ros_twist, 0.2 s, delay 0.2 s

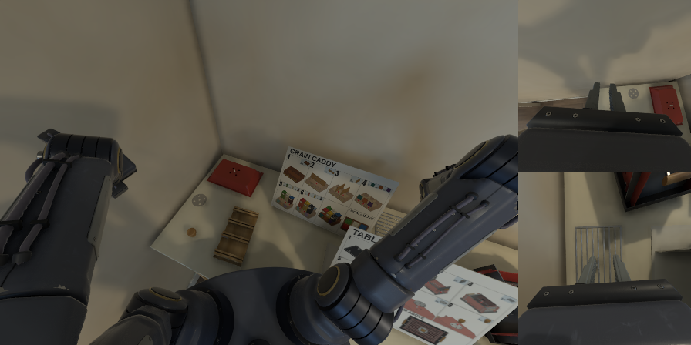R 249 -667 134, -21 -41 -89, -89 45 1, 31. L 348 327 418, 39 48 -79, 77 -64 0, 17. Base. Camera 47 -10 790, 63 -7 -77, -11 -99 0

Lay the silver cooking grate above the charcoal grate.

right_twist: {linear: {x: 0.039, y: -0.011, z: -0.112}, angular: {x: 0.03, y: -0.02, z: -0.10}}
right_gripper: {position: 0.031}
left_twist: {linear: {x: 0.000, y: 0.000, z: 0.000}, angular: {x: 0.00, y: 0.00, z: 0.00}}
left_gripper: {position: 0.017}
cmd_vel: {linear: {x: 0.000, y: 0.000}, angular: {z: 0.00}}
